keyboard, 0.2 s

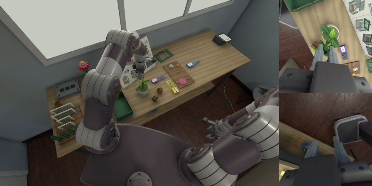R 456 835 178, 0 100 0, -36 0 -93, 40. L 2 693 541, 0 100 -1, 2 1 100, 15. Base. Camera 1795, 0 87 50, 100 0 0

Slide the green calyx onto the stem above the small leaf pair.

L> d16 f1 w19 x4
